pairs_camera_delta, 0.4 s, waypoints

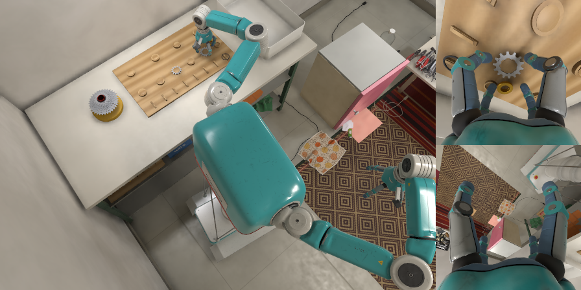R 568 140 1066, 1 37 93, -49 -81 33, 126, tips 0 -73 123, 72 0 123, 0 72 123, -72 0 123. L -65 -498 1579, 2 38 93, -88 45 -16, 71, tips 0 42 123, 42 0 123, 0 -42 123, -42 0 123. Base. Camera 1332, -1 -37 -93

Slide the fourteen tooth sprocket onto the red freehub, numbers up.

R: position x=+0 y=+0 z=+0 ring ring_x=+0 ring_y=+0 ring_z=+0 | L: position x=+1 y=+10 z=+24 rotation rx=+0.4 ry=+1.7 rz=+4.9 grip=-1 thumb thumb_x=+0 thumb_y=+0 thumb_z=+0 index index_x=+0 index_y=+0 index_z=+0 middle middle_x=+0 middle_y=+0 middle_z=+0 ring ring_x=+0 ring_y=+0 ring_z=+0 | base forward=+0 left=+0 turn_left=+0.0
